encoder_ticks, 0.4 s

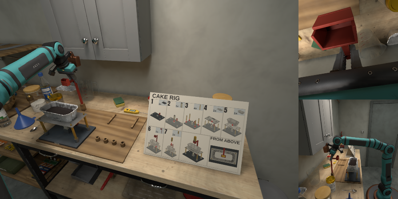R joints -4 3 80 -5 77 14, 751 30 238, 35 -6 -93, 18 98 0, 12. Base. Camera -114 -593 611, 86 14 -49, 14 -99 -5
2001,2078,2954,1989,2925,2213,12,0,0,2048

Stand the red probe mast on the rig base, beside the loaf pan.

2001,2088,2898,1989,2972,2209,0,0,0,2048
